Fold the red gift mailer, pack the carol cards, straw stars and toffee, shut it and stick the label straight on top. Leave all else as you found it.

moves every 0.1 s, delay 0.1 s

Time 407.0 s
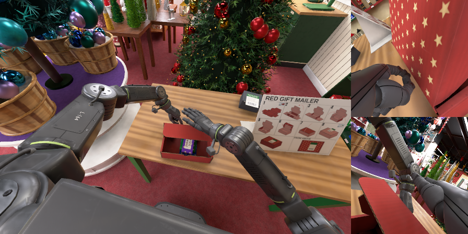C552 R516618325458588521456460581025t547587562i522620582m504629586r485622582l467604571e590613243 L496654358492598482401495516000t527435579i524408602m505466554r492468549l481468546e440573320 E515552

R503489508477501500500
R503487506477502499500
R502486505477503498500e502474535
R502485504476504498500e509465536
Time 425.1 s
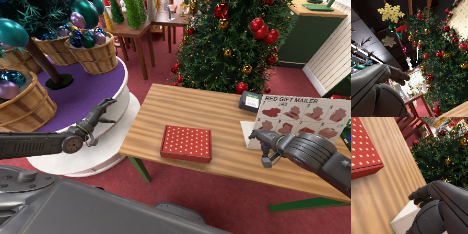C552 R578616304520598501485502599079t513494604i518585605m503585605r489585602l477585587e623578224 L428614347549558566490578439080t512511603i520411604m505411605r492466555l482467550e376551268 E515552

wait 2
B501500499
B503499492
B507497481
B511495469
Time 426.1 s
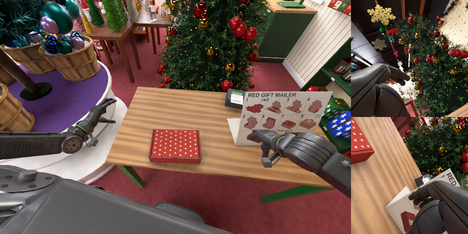C552 R578616304520598501485502599079t513494604i518585605m503585605r489585602l477585587e625578222 L428614347549558566490578439080t512511603i520411604m505411605r492466555l482467550e378551272 E515552

B527488427
B528487423
B529486420
B530486420
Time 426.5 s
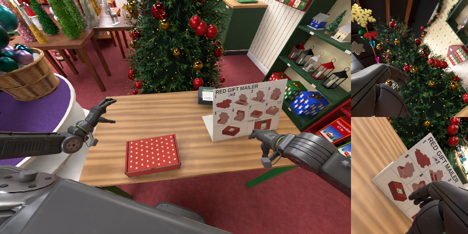C552 R578616303520598501485502599079t513494604i518585605m503585605r489585602l477585587e625578221 L428614347549558566490578439080t512511603i520411604m505411605r492466555l482467550e379551273 E515552

B529487422
B527488426
B525489431
B523490439
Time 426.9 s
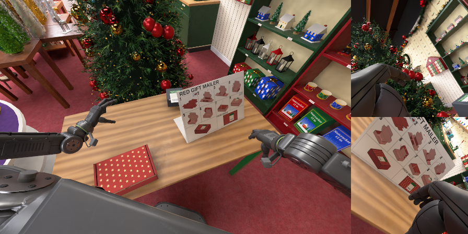C552 R578616303520598501485502599079t513494604i518585605m503585605r489585602l477585587e624577221 L428614347549558566490578439080t512511603i520411604m505411605r492466555l482467550e378550271 E515552

B520491447
B516493457
B512495468
B508497480
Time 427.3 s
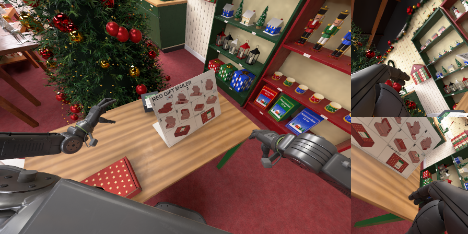C552 R578616303520598501485502599079t513494604i518585605m503585605r489585602l477585587e623577222 L428614347548558566490578439080t512511603i520411604m505411605r492466555l482467550e376550269 E515552

hold
hold
hold
hold
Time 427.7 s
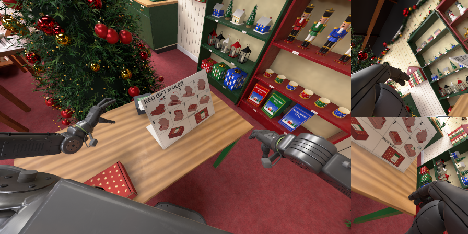C552 R578616303520598501485502599079t513494604i518585605m503585605r489585602l477585587e624577223 L428614347549558566490578439080t512511603i520411604m505411605r492466555l482467550e376550268 E515552

hold
R501500500
hold
hold
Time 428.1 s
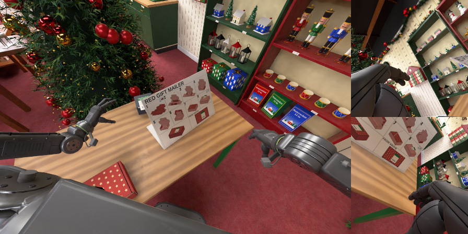C552 R578616303520598501485502599079t513494604i518585605m503585605r489585602l477585587e623578224 L428614347549558566490578439080t512511603i520411604m505411605r492466555l482467550e376551268 E515552

hold
hold
hold
hold
hold
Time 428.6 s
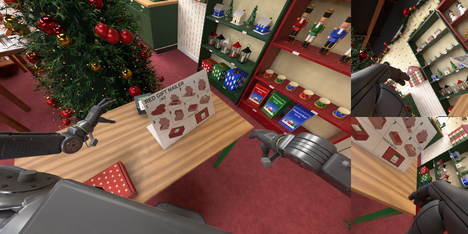C552 R578616304520598501485502599079t513494604i518585605m503585605r489585602l477585587e623578224 L428614347549558566490578439080t512511603i520411604m505411605r492466555l482467550e376551268 E515552

hold
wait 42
L507514510500501500500t500491502i500509502m500504500
L515528521500502499500t500485502i500514502m500510500
L521539530t500485501i500515501m500512500
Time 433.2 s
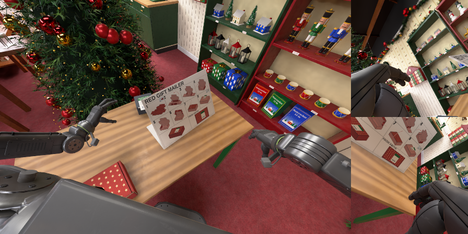C552 R578616304520598501485502599079t513494604i518585605m503585605r489585602l477585587e623578224 L430618350550557565489578439073t512503605i520419606m505415605r492466555l482467550e377555271 E515552

L523542533500501499500t500489500i500511500m500512500
L525542532501501500500t500491500i500510500m500512500
L526541530t500489500i500510500m500512500
L528539530t500490500i500509500m500512500
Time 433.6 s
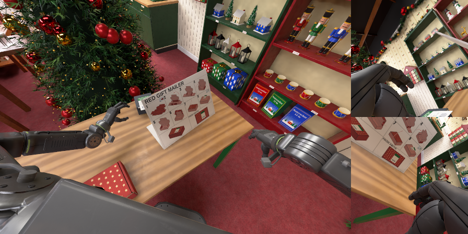C552 R578616303520598501485502599079t513494604i518585605m503585605r489585602l477585587e623578223 L439633361552556564489579440044t512489605i520434606m505431606r492466555l482467550e384572280 E515552

L529539529t501489498i499505499m500505499l500500499
L531539529499499501500t500500499i500503500m500502500l501500500
L531537527t500499500i500503500m500502500
L522525518t501484496i499510498m500510498r500500499l500500499
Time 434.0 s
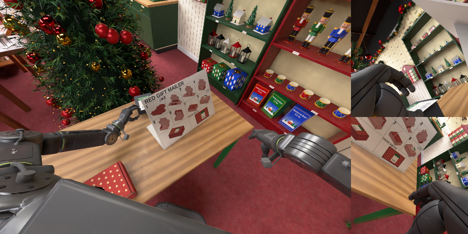C552 R578616303520598501485502599079t513494604i518585605m503585605r489585602l477585587e623578223 L449646372552557564489579439031t513483604i520440606m505437605r492466555l482467550e395587288 E515552

L512512509t500500501i500500499m500502500r500500501l500501500
Li500497500
L500500499t499508502r500500501l500500501
L499500499500500501500
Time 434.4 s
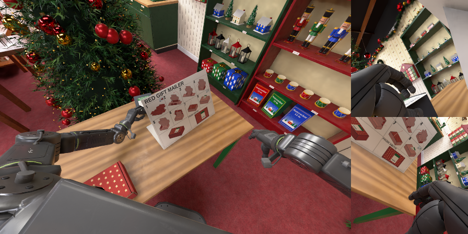C552 R578616303520598501485502599079t513494604i518585605m503585605r489585602l477585587e623577223 L452650374551557564489579439028t513481605i520440605m505440605r492466556l482468550e399590290 E515552

hold
hold
hold
hold
L501500509
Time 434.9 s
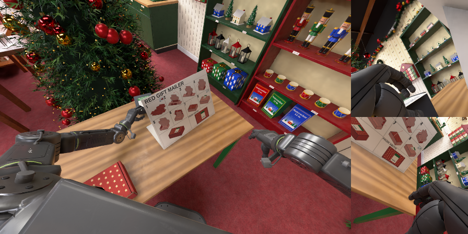C552 R578616303520598501485502599079t513494604i518585605m503585605r489585602l477585587e623578223 L452650374551558564488578439029t512482605i519440605m505439605r492466556l482467550e399590290 E515552

L502502519e515505513
L503502524501499500500e519506515
L503501523
L503500519
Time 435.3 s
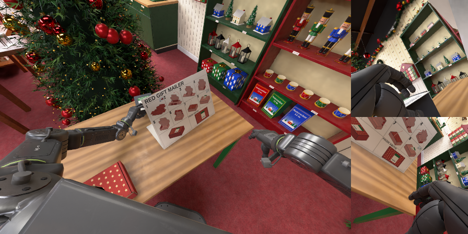C552 R578616303520598501485502599079t513494604i518585605m503585605r489585602l477585587e623578223 L452651381550557565488579440029t512482605i519440605m505439605r492466556l482467550e404592294 E515552

L502499516
L501498511
hold
hold
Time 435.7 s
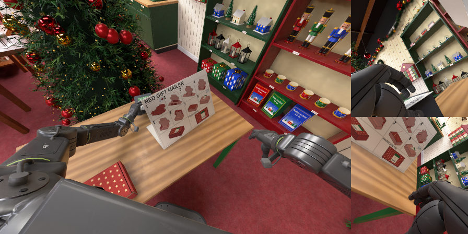C552 R578616303520598501485502599079t513494604i518585605m503585605r489585602l477585587e623577223 L453651386550557565488579440029t512482605i519440605m505439605r492466556l482467550e407593296 E515552

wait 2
Lt500495499i500502500m500503500
Lt500493499i500504500m500505500
Lt500494500m500505500
Lt500496500i500504500m500505500
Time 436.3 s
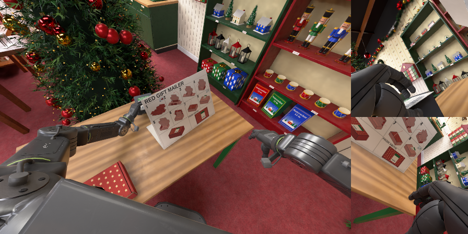C552 R578616303520598501485502599079t513494604i518585605m503585605r489585602l477585587e623578223 L453651386550557565488579440021t512477604i519442605m505443605r492466556l482467550e407593296 E515552

Lt500497500i500504500m500505500
Lt500496500i500504500m500505500
Lt500496500i500504500m500505500
Lt500496500i500504500m500505500
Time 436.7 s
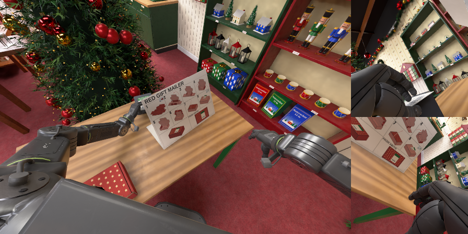C552 R578616303520598501485502599079t513494604i518585605m503585605r489585602l477585587e623578223 L453651386550557565488579440013t513473604i520447605m505448605r492466556l482467550e407593296 E515552

Lt500496500i500504500m500505500
Lt500496500i500504500m500501500
Lt500501500i500504500
Li500505500
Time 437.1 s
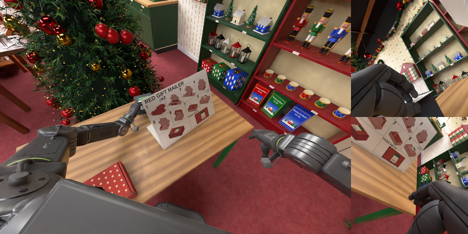C552 R578616303520598501485502599079t513494604i518585605m503585605r489585602l477585587e623578223 L453650386550557565488579440005t513470605i520451605m505451606r492466556l482467550e407593296 E515552

Li500505500
Lt500497499i500502500m500502499
Lt502480493i498506497m499510496r500500498l500500499
Lt504467484i497513493m499516491l501500498
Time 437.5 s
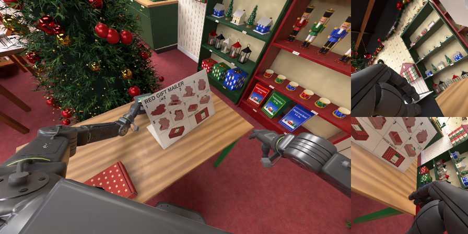C552 R578616303520598501485502599079t513494604i518585605m503585605r489585602l477585587e623578223 L453651386550557565488579440005t512471605i520456606m505451606r492466556l482467550e407593296 E515552

Lt506462476i496519489m498522486r500500497
Lt506465476i494522487m499524484l501500498
Lm499523485r500500498l500500498
Lr500500498l500500498
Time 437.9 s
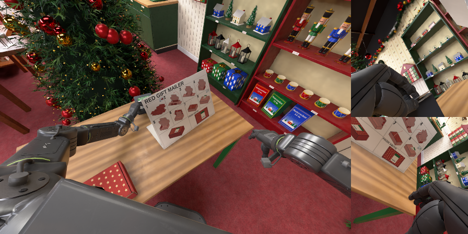C552 R578616303520598501485502599079t513494604i518585605m503585605r489585602l477585587e623578224 L453650387550556566489580440000t513464603i520456605m505453605r492466553l483467548e407593297 E515552

Li495522487r500500498l500500498
Lt505467477r500500498
Li495522486r500500498l500499498
hold
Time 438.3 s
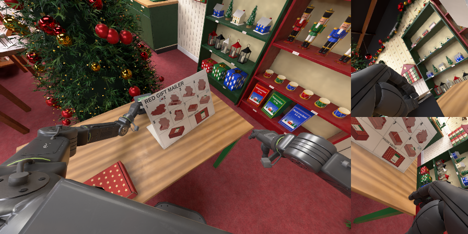C552 R578616304520598501485502599079t513494604i518585605m503585605r489585602l477585587e623578224 L453650387550556566489580441000t513464603i519455605m505453605r492467550l482467545e407593297 E515552

Lr500499498l500499498
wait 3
Li495522487r499499499l500499499
hold
hold
L501501495
L503497492t504468478m498522485r500499499
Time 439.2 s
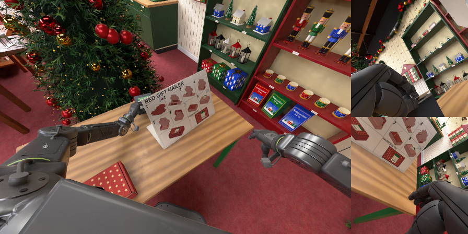C552 R578616304520598501485502599079t513494604i518585605m503585605r489585602l477585587e623578224 L453650387550556566489580441000t513463603i520455605m505453605r491465547l482465543e407593297 E515552

L504493488
L505487485
L504481484m498519488
L504475486
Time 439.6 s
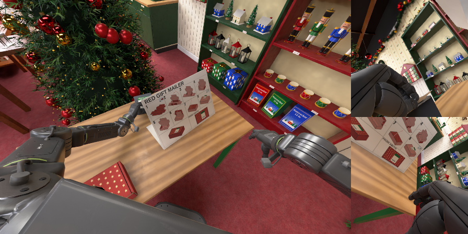C552 R578616303520598501485502599079t513494604i518585605m503585605r489585602l477585587e623577223 L454648383550557566489579440000t512464603i519457604m505456604r491464547l482465542e404591294 E515552

L502469488
L500462488
L496456487
L492452484
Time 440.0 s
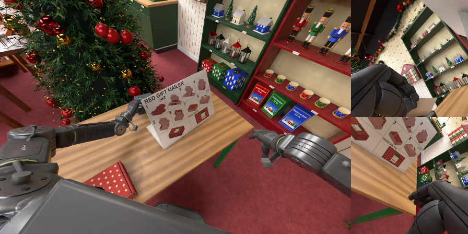C552 R578616303520598501485502599079t513494604i518585605m503585605r489585602l477585587e623577223 L454636379549557565489579439000t511463602i519457604m505456604r491464547l482465542e394582290 E515552

L485459473500501499500
L479469461
L474477452
L472480449
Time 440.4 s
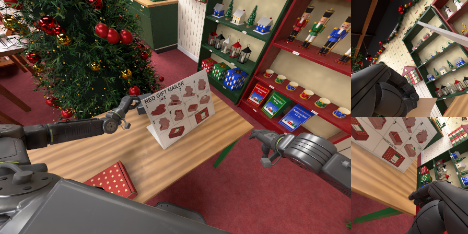C552 R578616303520598501485502599079t513494604i518585605m503585605r489585602l477585587e623578223 L449623369550557565489579439000t511463602i519457604m505456604r491464547l482465542e383571281 E515552

L472481448
L473482448
L473482448
L474482452
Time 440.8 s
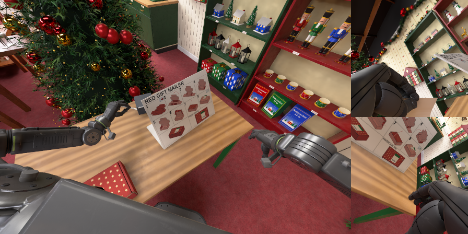C552 R578616303520598501485502599079t513494604i518585605m503585605r489585602l477585587e623578224 L439617352550557565489579439000t511463602i519457604m505456604r491464547l482465542e377556272 E515552

L482487466t507468478m498518487
L491494482
hold
Lt507471482i495519489m498517489
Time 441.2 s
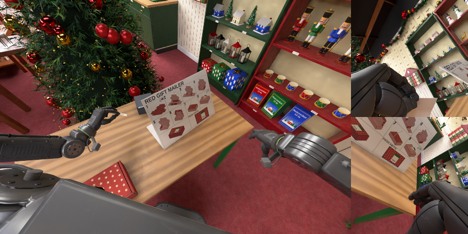C552 R578616304520598501485502599079t513494604i518585605m503585605r489585602l477585587e623578224 L434613342550557565489579439000t511463602i519457604m505456604r491464547l482465542e376549268 E515552

L500499499501500500500t505477488i496515492m499514492r500499500
Lt505478489m499513492
Li496514492
Lt505477488
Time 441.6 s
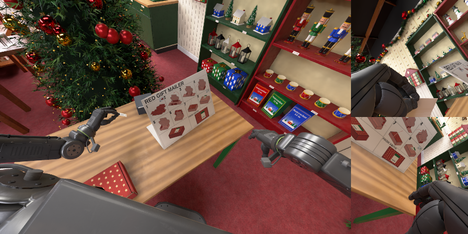C552 R578616304520598501485502599079t513494604i518585605m503585605r489585602l477585587e623578224 L434613341550557565489579440000t512464603i520458604m504456604r491464547l482465542e376549268 E515552

B497501506
B493502518
B488504531
B483505543
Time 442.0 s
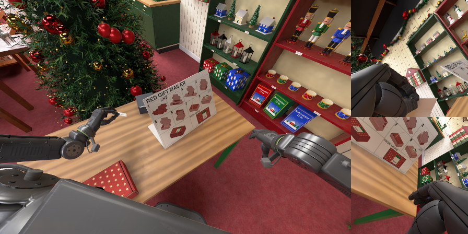C552 R578616303520598501485502599079t513494604i518585605m503585605r489585602l477585587e622577224 L433613341550557565489579440000t511464603i520458604m504456604r491463547l482465542e374549265 E515552

B478506554
B474507563
B472508570
B470508575
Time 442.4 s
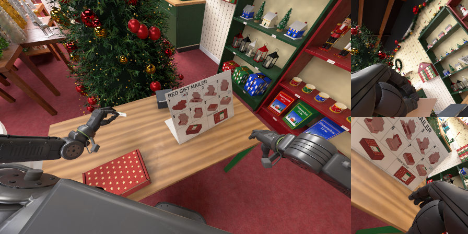C552 R578616303520598501485502599079t513494604i518585605m503585605r489585602l477585587e622577225 L434613341550557565489579440000t511464603i520458604m504456604r491463547l482465542e373549263 E515552

B469508577
B468508577
B469508576
B471508572
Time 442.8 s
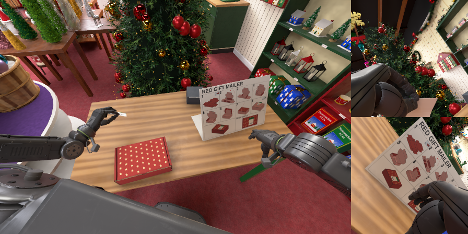C552 R578616303520598501485502599079t513494604i518585605m503585605r489585602l477585587e624578223 L434613341550557565489579440000t511464603i520458604m504456604r491463547l482465542e376549267 E515552

B474508565
L501500500 B477507556
B482505547
B486504535
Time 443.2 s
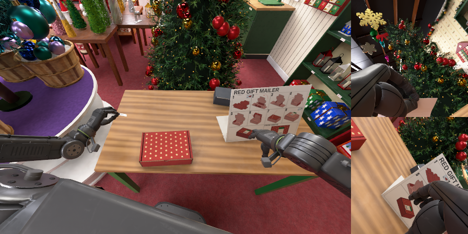C552 R578616304520598501485502599079t513494604i518585605m503585605r489585602l477585587e624578225 L434613341550557565489579440000t511464603i520458604m504456604r491463547l482465542e375549266 E515552

B491503522
B496501509
Lt506477488i496515492
hold
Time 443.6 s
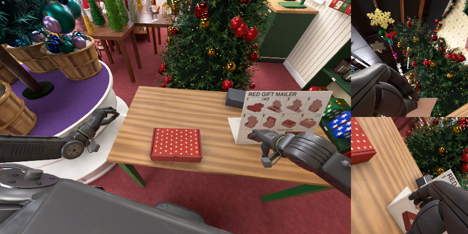C552 R578616304520598501485502599079t513494604i518585605m503585605r489585602l477585587e624578224 L434613341550557565489579440000t511464603i520458604m504456604r491463547l482465542e376549269 E515552

hold
hold
hold
hold
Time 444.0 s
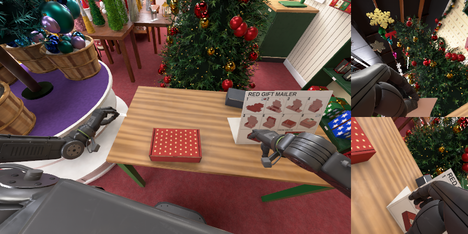C552 R578616303520598501485502599079t513494604i518585605m503585605r489585602l477585587e623578224 L433613341550557565489579440000t512464603i519458604m504456604r491463547l482465542e375549268 E515552

hold
hold
R487507513502497503500t499505500i500496500m500495500r500496500l500496502 L519506497500502496500
R472514526504494506500 L537513495500503493500
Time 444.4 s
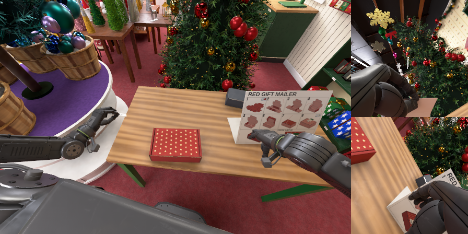C552 R578616304520598501485502599079t513494605i518585606m503585605r489585602l477585587e623579224 L434613341550557565489579440000t512464603i519458604m504456604r491463547l482465542e376550268 E515552

R460520537505491507500t500504500i500496500m500495500r500496500 L552518494499504490500
R457521540505491507500t500504500i500496500m500495500r500496500l500497502 L556518494499505489500
R455521539505491507500t500504500i500496500m500495500r500496500l500497501 L557517492499505489500
R454519537505492507500t500504500i500496500m500495500r500496500l500496502 L557515490499505489500t506473485i496518489m500514491
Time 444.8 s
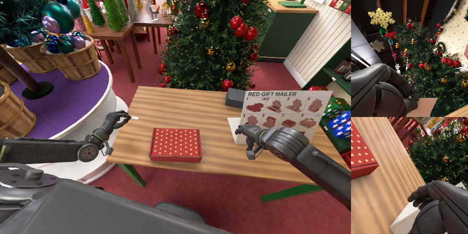C552 R567622315513599506477497597067t513499605i518580606m503579605r489580602l477581590e617588233 L449618340558552563494580440000t512464603i519458604m504456604r491463547l482465542e378561273 E515552

R453518536506492506500t500504500i500497500m500495500r500496500l500495501 L557513488499504489500t507470481i495520487m500516489
R452517535506492506500t500504500i500496500m500495500r500496500l500495501 L557511487498504489500t508467478i495521486m499518488
R450516534506492505500t500504500m500495500r500496500l500495500 L557510487498504490500m499517488
R449515533506493505500t500504500i500496500m500495500r500496500l500496500 L558508486498504490500t507470482i496519488m499515490e528542514
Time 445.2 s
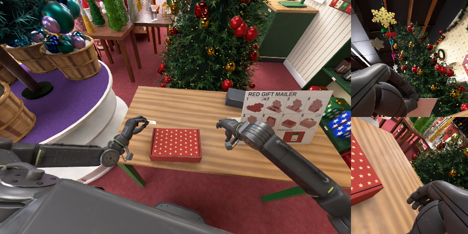C552 R551629328504599513468489594057t513504605i518575606m504572605r490575602l477573592e606599245 L469623336568544559502579439000t512464603i519458604m505456604r491463547l482465542e384577278 E515552

R447514532506493505500t500504500i500496500m500495500r500496500l500496500 L558506485498504490500t508467478i495521486m498517488
R450513529506494505500t500504500i500496500m500495500r500495500l500495500 L558505484498504490500
R464509520t500504500i500496500m500495500r500495500 L557503483498503491500t507470481i496519488m499515490
R482504509503498502500t500504500i500496500m500495500r500495500l500496500 L554502483498503492500t508467477i495520487m498517489
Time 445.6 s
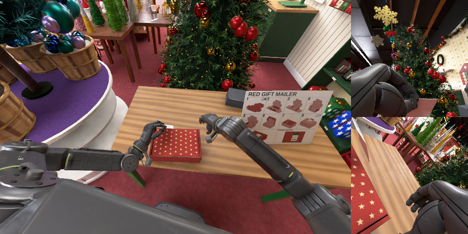C552 R531634341497598519461481590045t513510605i518569606m504565605r490569602l477566592e591606256 L491625331576536554509577436000t512464603i519459603m505456604r491463547l482465542e397595282 E515552

R494500502t500504500i500495500m500495500r500495500l500496500 L538500487498502494500
Rt500504500i500495500m500495500r500495500l500496500 L521500492
Rt500504500i500494500m500495500r500495500l500496500 Lt508469480i496519488m498516490
Rt500505500i500494500m500495500r500494500l500495500 Lt506476486i496515491m499512492
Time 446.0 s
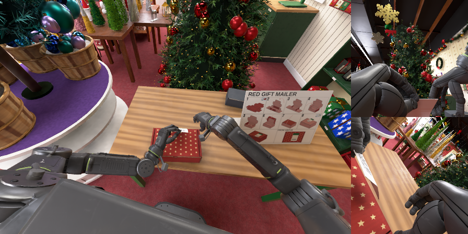C552 R528635342496598521460479589036t513514605i518564606m504560605r490563602l477562592e590606257 L503626327579532552513575435000t512464603i519459603m505456604r491463547l482465542e403601283 E515552

Rt500505500i500494500m500495500r500494500l500495500 Lt506477488i497514492m499511493
Rt500505500i500494500m500495500r500494500l500495500 L499499499
Rt500505500i500493500m500495500r500494500l500495500
R501499498t500505500i500493500m500495500r500494500l500495500 L500499499
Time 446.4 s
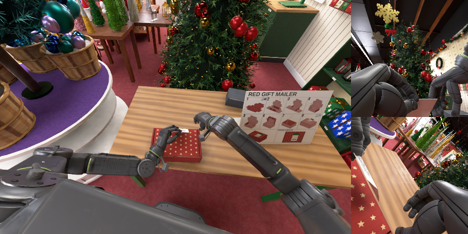C552 R528635342496598521460479589022t513520605i518556606m504553605r490555603l477555592e590606257 L504626327579532552513574434000t511465603i518458604m503457603r491463547l482465542e404601283 E515552

Rt500506500i500493500m500495500r500494500l500495500
R501499499t500506500i500493500m500495500r500494500l500495500
Rt500506500i500493500m500494500r500494500l500494500
Rt500506500i500493500m500494500r500494499l500494500
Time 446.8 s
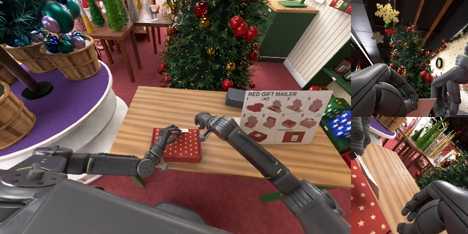C552 R528635342496598521460479589007t513527605i518547606m504546606r490548603l477549592e590606257 L503626327579532552513574434000t511465603i518458604m502457603r491463547l482465542e404601283 E515552

Rt500506500
Rt500506499
Rr500499500 L500502499500501500500
Rt501513495i499494498m500497498 L500506498500502501500
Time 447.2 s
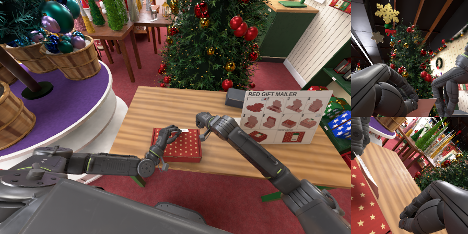C552 R528635342496598521460479589000t513533605i518541605m504541606r490543602l477544592e590606257 L503626327579532552513574434000t511465603i518458604m502457603r491463547l482465542e404601283 E515552

Rt502517493i499491496m500496497 L500510498500503501500
Rt501507498i499496499m500499499 L501511498499504501500
Rt501502499i499498499 L501512496e502499503
Rt501503499 L500511492
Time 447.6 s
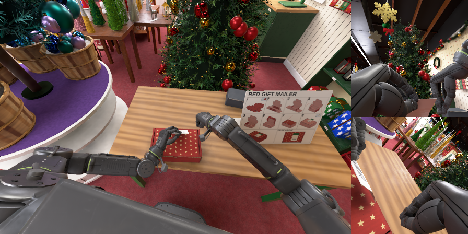C552 R528635342496598521460479589000t512534604i518540605m503541605r490542602l477544592e590606257 L504629327581533549510574434000t511465603i518458604m502457603r491463547l482465542e404601283 E515552

Rt501503499i500499500 L500512489
L500512487
Ri501500500 L500512487t506475487
L500513488
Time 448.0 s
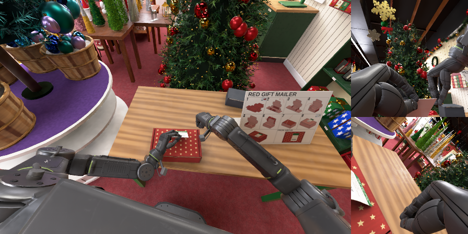C552 R528635342496598521460479589000t512533604i518541605m504541605r490542602l477544592e590606257 L504634323581533548509574433000t511465603i518458604m502457603r491463547l482465542e405603282 E515552

L500514489
L500514490
L500511492
L500507494
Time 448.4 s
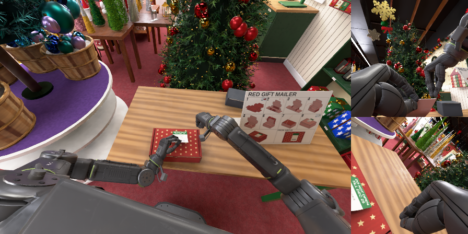C552 R528635342496598521460479589000t512534604i518541605m504541605r490542602l477544592e590606257 L503639320581533548509574433000t511465603i518458604m502457603r491463547l482465542e406605280 E515552

hold
hold
hold
R484506499496493498500
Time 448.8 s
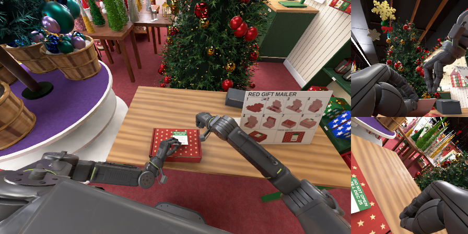C552 R528635342496598521460479589000t512534604i518541605m504541605r490542602l477544592e590606257 L503640319581533548509574433000t511465603i518458604m502457603r491463547l482465542e407606280 E515552

R468512499493487497500e485493524
R456516499490482496500
R454517499489481496500
R458516497490482496500
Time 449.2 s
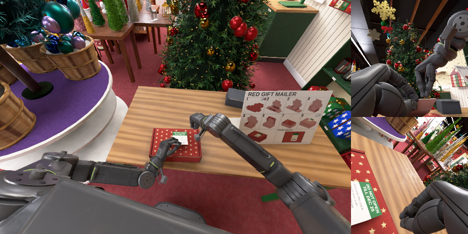C552 R518639342497599512446488584000t512534604i518541605m504541605r490542602l477544592e583604266 L503640319581533548509574433000t511465603i518458604m502457603r491463547l482465542e406606280 E515552

R465516496492484496500
R476517494494488497500
R485517494495491499500 Lt505475486i497515491m502510494
R493517495
